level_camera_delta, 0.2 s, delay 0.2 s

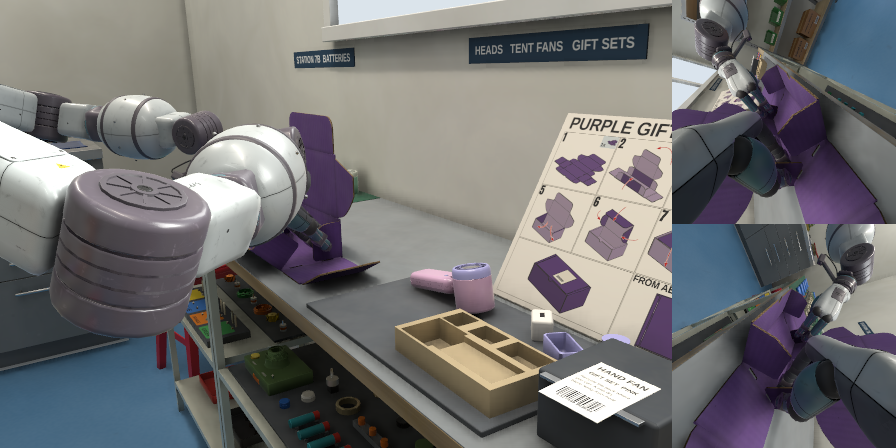R -47 327 1093, 55 79 29, -46 0 89, 0, tips 21 49 152, 29 67 155, 6 67 153. L -144 326 1280, 55 79 29, -46 0 89, 0, tips 20 -49 153, 29 -67 155, 6 -66 153. Base. Camera 368, -1 26 97, 100 6 0

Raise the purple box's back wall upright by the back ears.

R500509500498500503500t503515495i500485494m500497499 L500510500498500504500t502491497i500508497m500501500 B500500500
